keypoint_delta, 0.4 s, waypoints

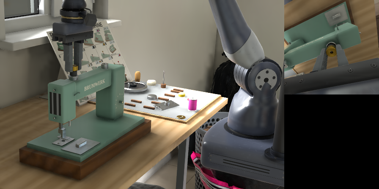R -174 298 1205, 0 100 0, -55 0 -83, 24. Base. Camera 558, 1 29 96, 100 -4 0

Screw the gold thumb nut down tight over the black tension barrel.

R499499500497501464506501534 B500500500
